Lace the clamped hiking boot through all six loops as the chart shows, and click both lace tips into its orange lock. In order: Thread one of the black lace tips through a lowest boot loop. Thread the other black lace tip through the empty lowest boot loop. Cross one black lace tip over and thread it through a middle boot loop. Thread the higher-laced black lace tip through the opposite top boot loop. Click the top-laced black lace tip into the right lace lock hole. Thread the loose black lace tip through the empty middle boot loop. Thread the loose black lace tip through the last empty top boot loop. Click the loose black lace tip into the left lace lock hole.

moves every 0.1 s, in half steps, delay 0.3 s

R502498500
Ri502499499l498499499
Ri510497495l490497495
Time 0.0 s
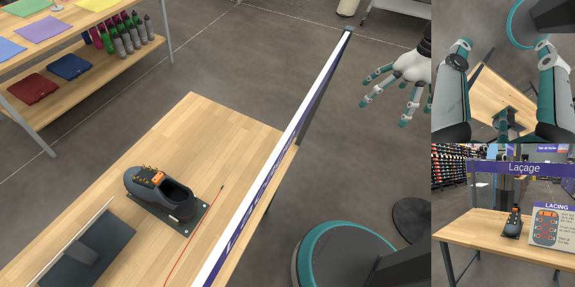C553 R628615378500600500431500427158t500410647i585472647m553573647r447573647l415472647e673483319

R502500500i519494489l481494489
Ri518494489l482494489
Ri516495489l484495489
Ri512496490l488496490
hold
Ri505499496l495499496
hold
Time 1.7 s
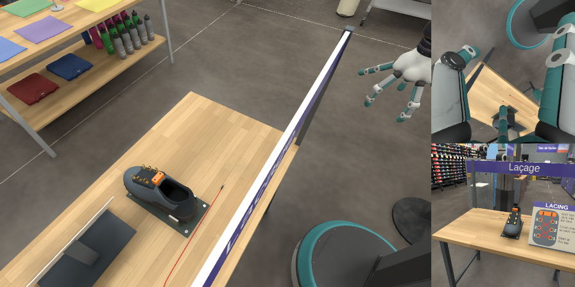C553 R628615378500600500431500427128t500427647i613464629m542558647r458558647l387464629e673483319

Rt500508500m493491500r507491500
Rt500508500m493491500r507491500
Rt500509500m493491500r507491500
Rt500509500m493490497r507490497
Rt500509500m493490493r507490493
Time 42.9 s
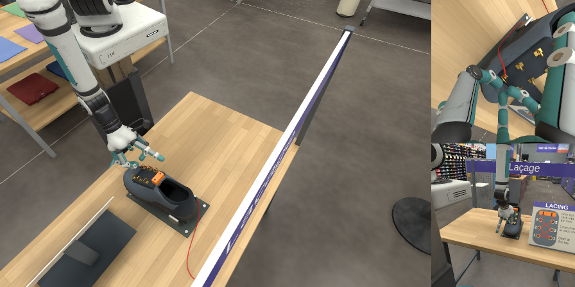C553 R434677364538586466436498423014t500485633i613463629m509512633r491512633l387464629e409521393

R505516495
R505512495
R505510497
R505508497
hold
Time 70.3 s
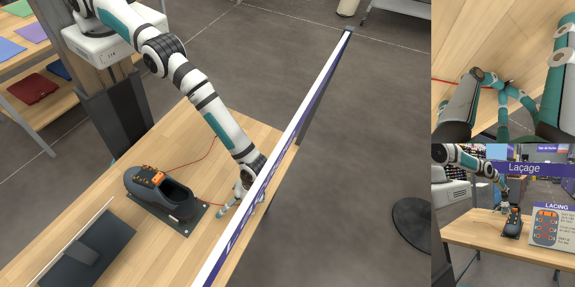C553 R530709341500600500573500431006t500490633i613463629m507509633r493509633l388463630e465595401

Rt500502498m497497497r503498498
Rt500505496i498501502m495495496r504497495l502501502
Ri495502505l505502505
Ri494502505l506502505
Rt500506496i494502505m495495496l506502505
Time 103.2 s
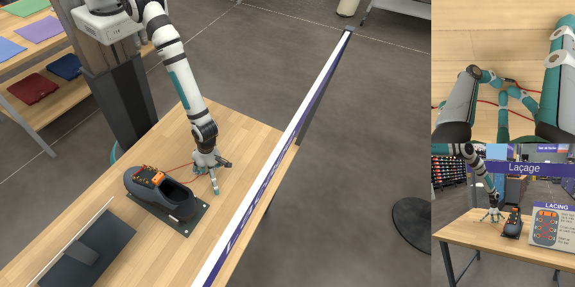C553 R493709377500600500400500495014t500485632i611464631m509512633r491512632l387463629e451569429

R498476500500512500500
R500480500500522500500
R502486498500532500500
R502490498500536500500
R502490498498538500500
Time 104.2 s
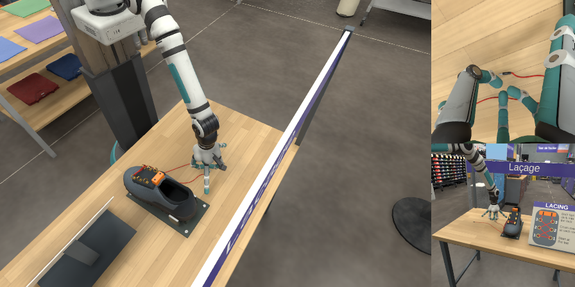C553 R494703376500600500406500533014t500485632i611464631m509512633r491512632l387463629e451564430

R498498500
R498498500500500500500
hold
R498498502
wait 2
R499502496
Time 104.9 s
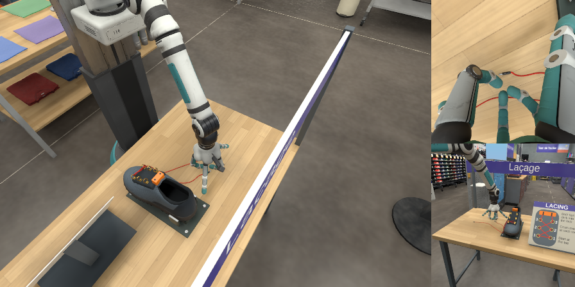C553 R494702376500600500408500539014t500485632i611464631m509512633r491512632l387463629e451564430

R499506492
R498512490
R498516488
R498520490
R497520493
R498514498
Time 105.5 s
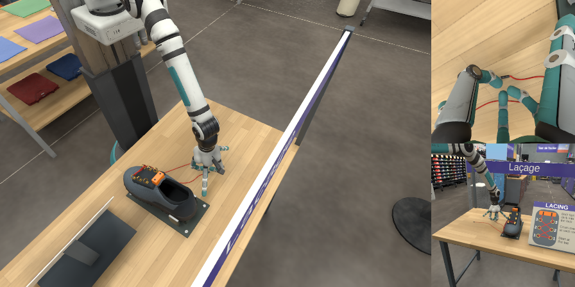C553 R494705374500600500408500539014t500485632i611464631m509512633r491512632l387463629e451566429

R498510500
hold
hold
hold
hold
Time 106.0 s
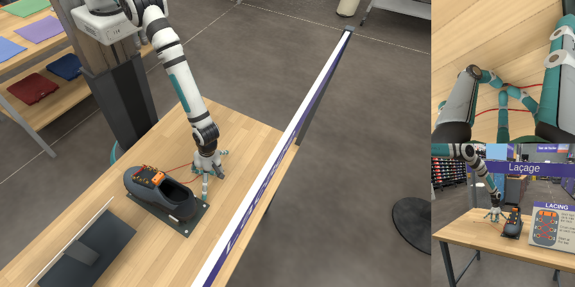C553 R494709373500600500408500539014t500485632i611464631m509512633r491512632l387463629e450572428

Rt500503500m497497499r502497500
Rt500505500m497496499r503496500
Rm497496500
Rt500505500m497496500r503496500
Rt500505500m497496500r503496500
Rt500505500m496495500r504496500
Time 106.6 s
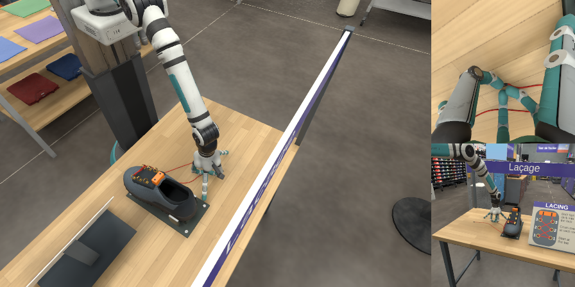C553 R494709373500600500408500539008t500488632i611464631m507510633r493510633l387463629e450572428

Rt500500499m495495501r501499499
Rt500499499m494495500
R498502502m494495498
Rt500503498m497499497r504497497
Rt500505497i499500501m497499496r505496496l503501502
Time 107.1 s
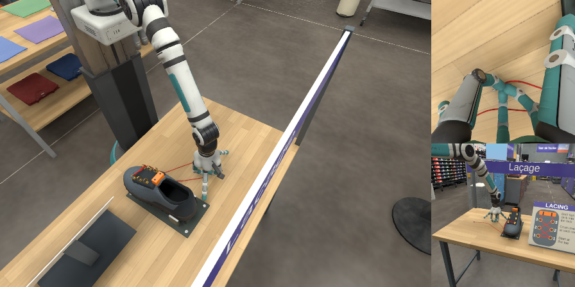C553 R494709373500600500408500539002t500491633i611464631m505504635r493508635l387463629e450572428

Ri497501503l505502504
Rt500504498i496501503m497499498r504496497l505502505
Rt500503498l506502505
Ri498501502l506502504
Ri496501503l504501503
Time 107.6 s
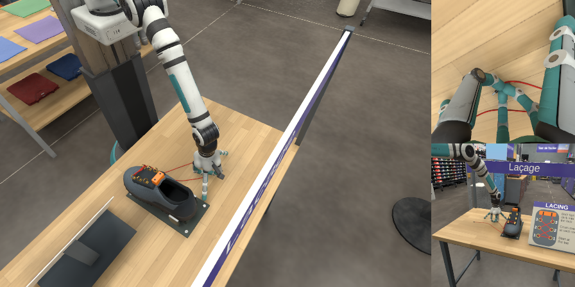C553 R494709373500600500408500539001t500491633i610464632m505504634r493508634l391465632e450572428

Rl503501502
Rt500502498i497501502m497499498r503497497l501500501
Rt500499499i502500498m500503498r501500498l497499498
Rt500495500i507498494m503508500r499503498l494498495
Rt500494500i508497493m504509500r498504498l491497493
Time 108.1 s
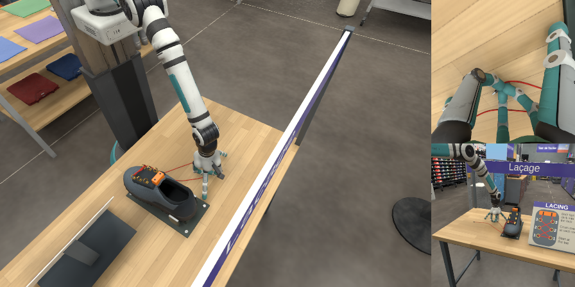C553 R494709373500600500408500539001t500491633i604466636m505504635r493508634l396467637e450572428

Rm503507499
Ri504499497r499502500
hold
hold
hold
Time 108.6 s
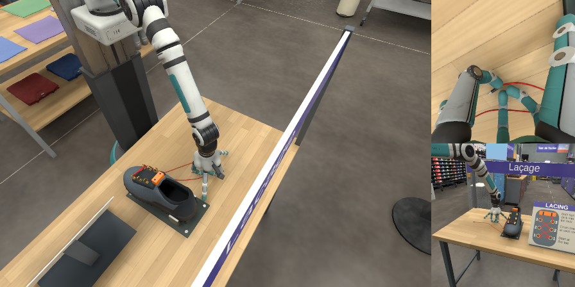C553 R494709373500600500408500539013t500485633i612463630m509512633r492511632l388464630e450572428

hold
hold
hold
hold
hold
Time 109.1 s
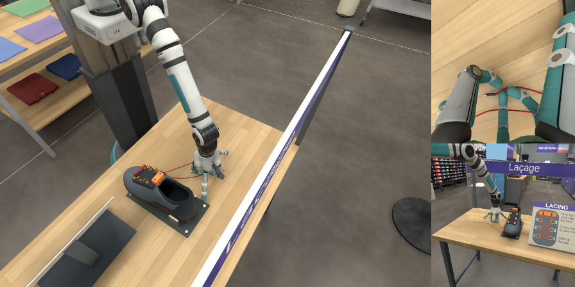C553 R494709373500600500408500539014t500485633i613463629m509512632r491512633l387464629e450572428

hold
hold
hold
hold
hold
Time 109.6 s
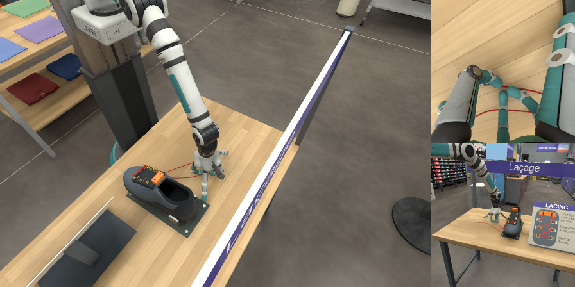C553 R494709373500600500408500539014t500485633i613463629m509512632r491512633l387464629e450572428

hold
hold
hold
hold
hold
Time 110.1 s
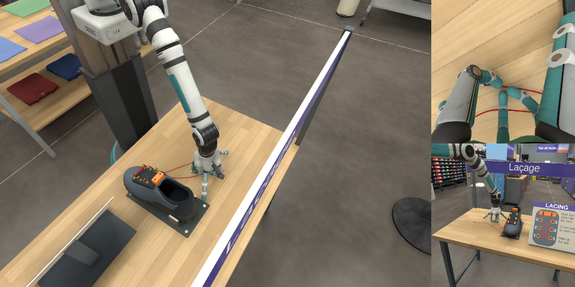C553 R494709373500600500408500539014t500485633i613463629m509512632r491512633l387464629e450572428

hold
hold
hold
hold
hold
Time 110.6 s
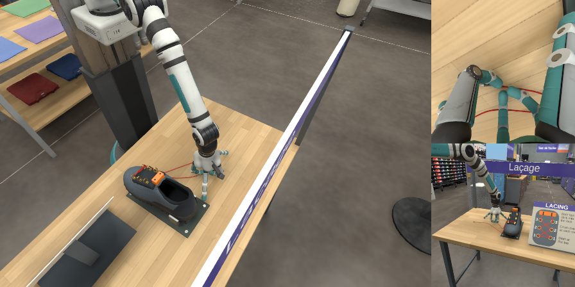C553 R494709373500600500408500539014t500485633i613463629m509512632r491512633l387464629e450572428

hold
hold
hold
hold
hold
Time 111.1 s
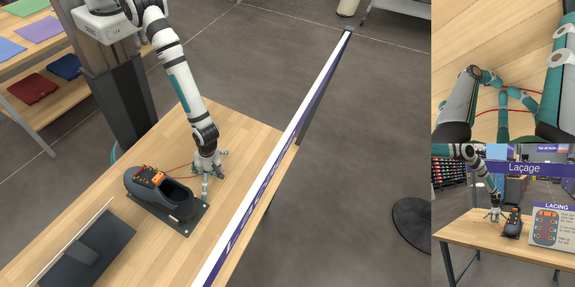C553 R494709373500600500408500539014t500485633i613463629m509512632r491512633l387464629e450572428

R500498502500504500500
R502498502500506500500
R506498503500512500500
R507498505500516500500
R509498505500522500500
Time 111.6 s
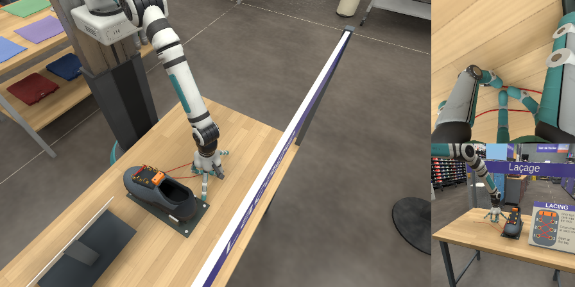C553 R494709373500600500409500541014t500485633i613464629m509512632r491512633l387464629e450572428

R511498506500526500500
R511498506500524500500
R509498505500518500500
R506498503500512498500
R502498502500508498500
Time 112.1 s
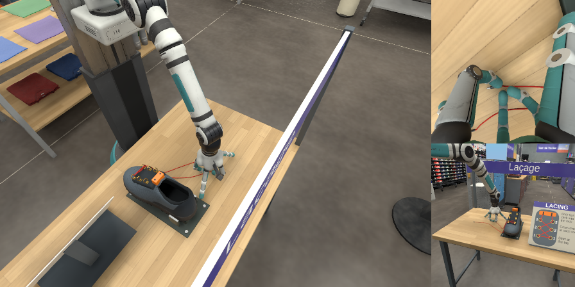C553 R497709374500600500418500557014t500485633i613464629m509512632r491512633l387464629e452573429

R500498502500504500500
hold
hold
hold
Rt500504500m498497500r502497500
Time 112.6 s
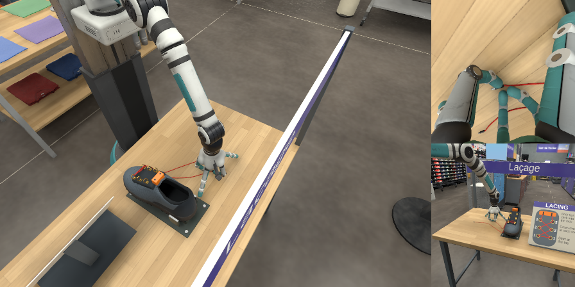C553 R498709375500600500423500564014t500485633i613464629m509512632r491512633l387464629e452574430

Rt500505500m497496500r503496500
Rt500505500r503496500
Rt500505500m497496500r503496500
Rt500505500m497496500r504496500
Rt500503500m496496500r503497500
Rt500500499m495495501r501499498
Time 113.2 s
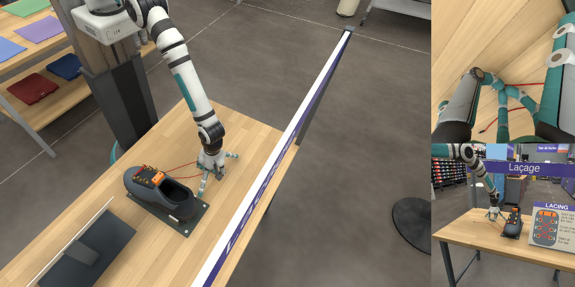C553 R498709375500600500423500564006t500490633i613464629m507509633r493509633l387464629e452574430

Rm495494500
Rm494494499
Rt500501499m496497498r503499498
R498500500t500504497i499500501m497499497r504497497l502500501
Rt500505497i496501504l505501504
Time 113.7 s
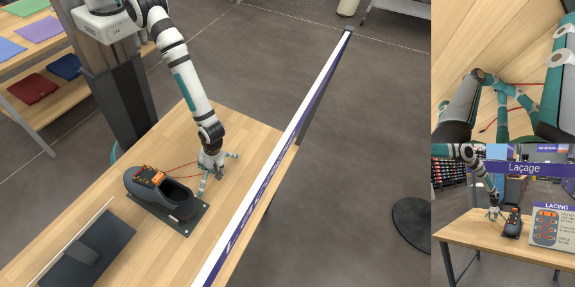C553 R498709375500600500423500564002t500491634i613464629m505504635r493508634l387464629e452574430

Ri494502505m497499497l506502505
Ri494502505l506502505
R498498502i495502504l506502505
Ri494502505l506502505
Ri494502505l506502504
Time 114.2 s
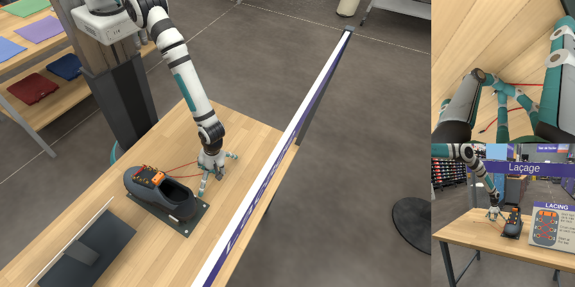C553 R498709374500600500423500564001t500491633i609465633m504503634r493508634l392465633e452574430

Rl505502503
Rt500503497i500499500m497499497l502501501
Rt500499498i504498496m500502498r502500498l497499498
Rt500495499i503499497m503507500r499503499l495498497
Rt500494500i508498493m504509500r498504499l492497494
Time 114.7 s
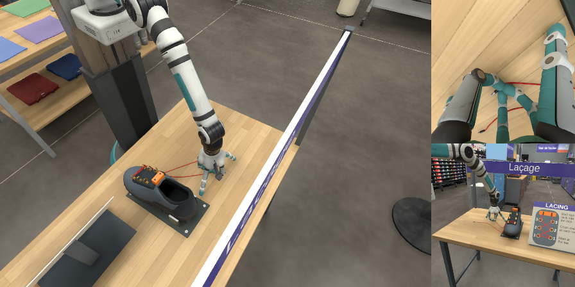C553 R498709374500600500423500564000t500492633i603467637m505503634r493508634l398467638e452573430

Ri509497492m503507500l491497492
Ri510497491m502504499l495498495
Rt500499500
Ri504499497l496499496
hold
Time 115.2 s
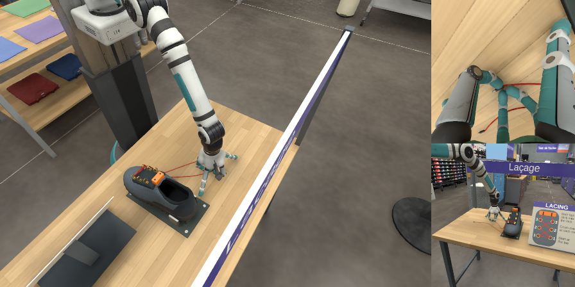C553 R498709375500600500423500564012t500486633i609465633m508511633r491511632l391464633e452574430

R499498504i501500499l496499496
hold
R501498504
R501498504
R499498504
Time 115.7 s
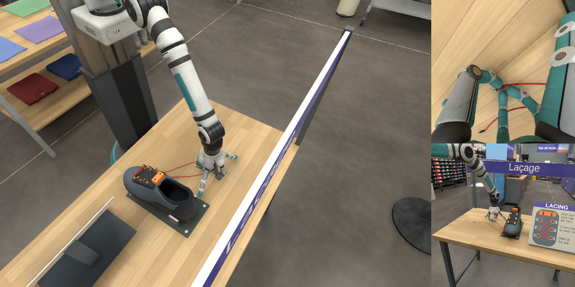C553 R498709375500600500423500564014t500485633i613463629m509512633r491512632l391465633e453574430

hold
hold
R496498501
R494498501
R494498501
hold
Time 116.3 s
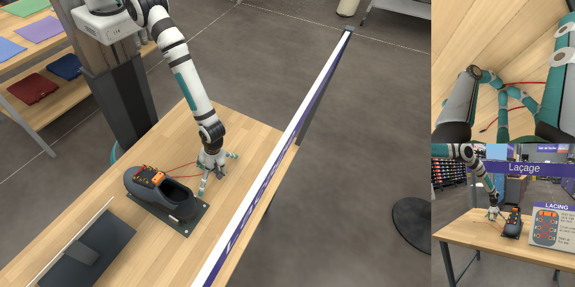C553 R499709375500600500423500564014t500485633i613463629m509512633r491512632l391465633e453573430

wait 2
Rt500503500m498497500r502498500
Rt500505500m497496500r503496500
Rt500505500
Rt500505500m497496500r503496500
Rt500505500m496496500r503496500
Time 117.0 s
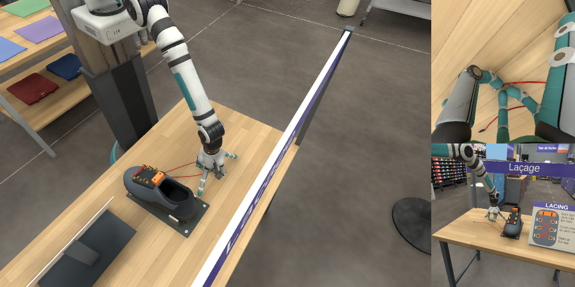C553 R498709376500600500423500564013t500486633i613463629m509512633r491512632l391465633e453573430

Rt500505500m496496501r504496501
Rt500501499m497498499r502499498
Rt500504497i497501502m497497497r504496496l497499497
Rt500505497i494502505m496496496r505495495l500501500
Rt500505497i494502505l502501502
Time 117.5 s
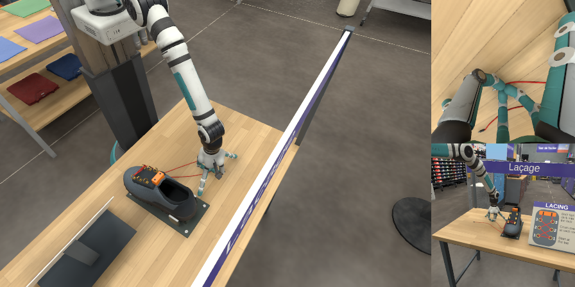C553 R498709375500600500423500564002t500492634i613463629m506507635r493508636l391465633e453573430

Ri495502504l502501502
Ri494502504l501500501
Ri494502504l501500501
R498494500
R498488500
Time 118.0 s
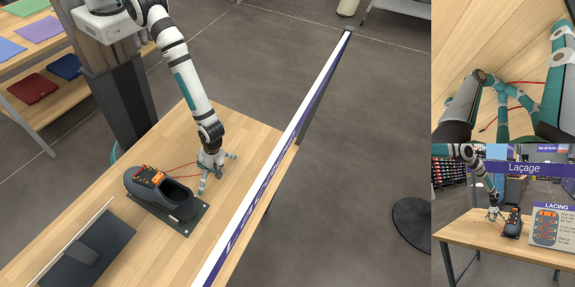C553 R498709376500600500423500564001t500492634i607466634m506506634r494508635l394466636e453573430

R498476502i498500502
R498460502
R500446500i497501502
R498438498500498500500i496501503
R499428494500496500500
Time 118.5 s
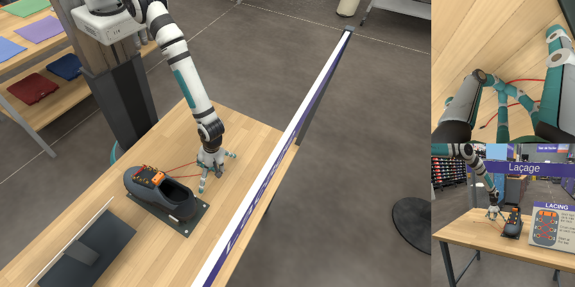C553 R498706376500600500423500564001t500492634i602467638m506506634r494508635l395466637e452570430

R497414491500492500500
R496404489500490500500
R496396487500490500500
R494394485500488500500
R493396483502486500500
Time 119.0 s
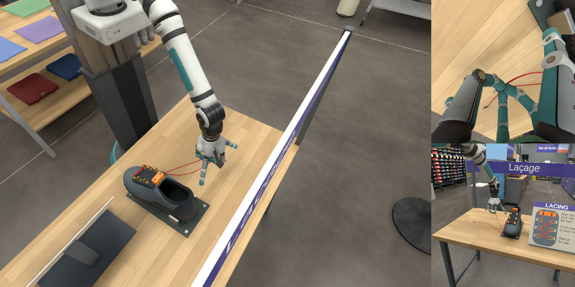C553 R498687374501600500420501561001t500492634i598468641m506506634r494508635l395466637e451556432

R491400480502486500500
R491406478500486500500
R487408478500484502500
R486410475500482502500
R484410471500480500500
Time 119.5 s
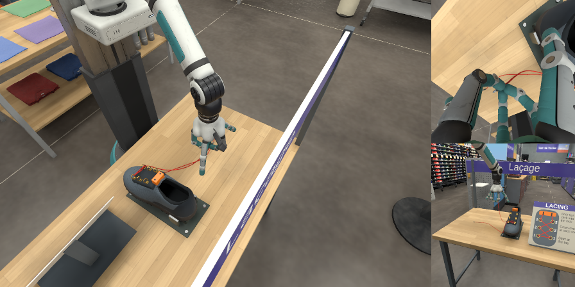C553 R497659369501600500414501551001t500492634i598468641m506506634r494508635l395466637e445539435

R482410471502480500500
R482412473502482500500
R484416473500482500500
R486426475500484500500
R489440482500486500500
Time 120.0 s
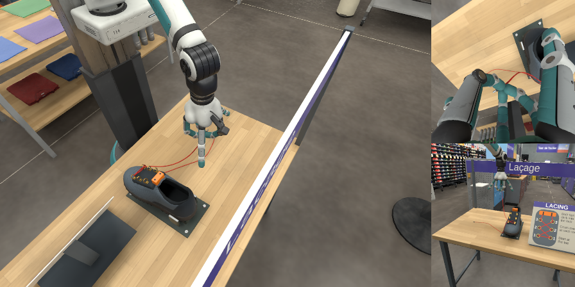C553 R493635362500600500406500535001t500492634i598468641m506506634r494508635l395466637e439530438

R490454486500490500500
R493470491500494500500
R495484495
hold
hold
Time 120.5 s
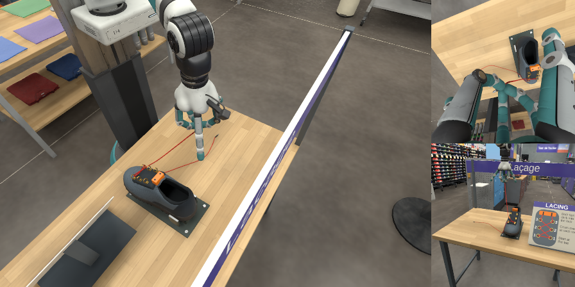C553 R490619356501600500403501523001t500492634i598468641m506506634r494508635l395466637e436526438

hold
hold
hold
hold
hold
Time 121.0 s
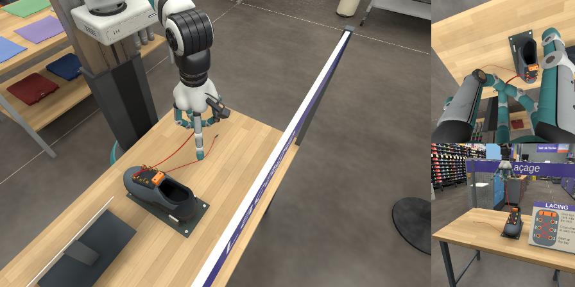C553 R490618356501600500402501522001t500492634i598468641m506506634r494508635l395466637e436526438

hold
R498498502500498500500
hold
R498498502500500500500
hold
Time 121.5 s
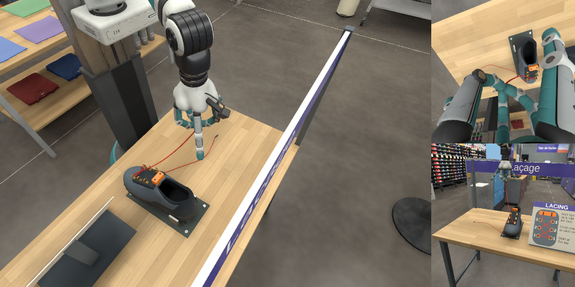C553 R490618356500600500402500522001t500492634i598468641m506506634r494508635l395466637e436526438

hold
hold
hold
hold
hold
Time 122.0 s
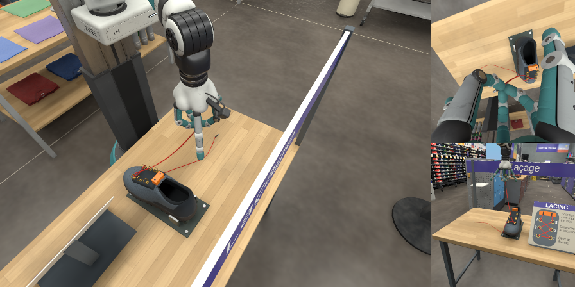C553 R490618356500600500402500522001t500492634i598468641m506506634r494508635l395466637e436527438

hold
R498504502501496496500
R497512504504490490500
R495526505506480485500
R495540505510472477500
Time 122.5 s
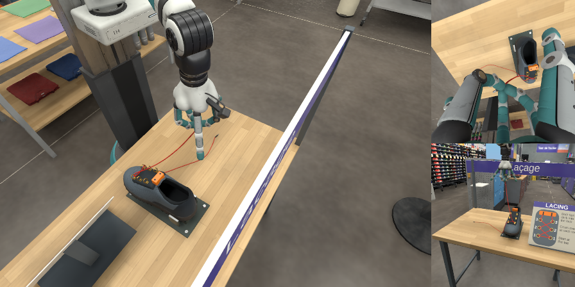C553 R490618356501600500402501521001t500492634i598468641m506506634r494508635l395466637e436527438

R493558507511462465500
R493572509511454455500
R490580511504454450500
R490582511496458447500
R476574508488464449500
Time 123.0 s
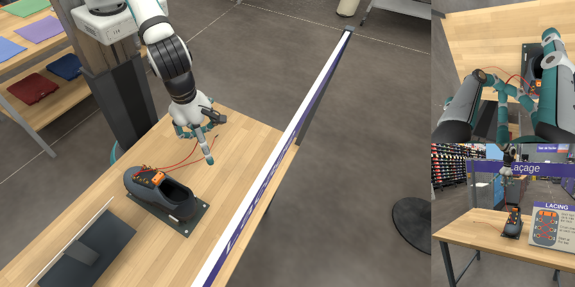C553 R490627357517598509401517501001t500492634i598468641m506506634r494508635l395466637e432528434

R455562505481474454500
R441552503477482456500
R431544499467488463500
R425538498460494471500
R423530498457496477500
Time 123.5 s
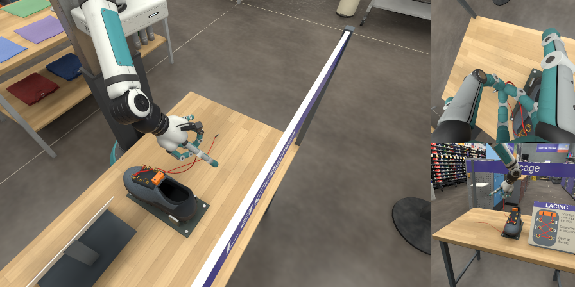C553 R484649359556581516427557463001t500492634i598468641m506506634r494508635l395466637e423534426

R422520494454498487500
R420512492450500496500
R422508492449500504500
R426512494449500512500
R432518495453498519500
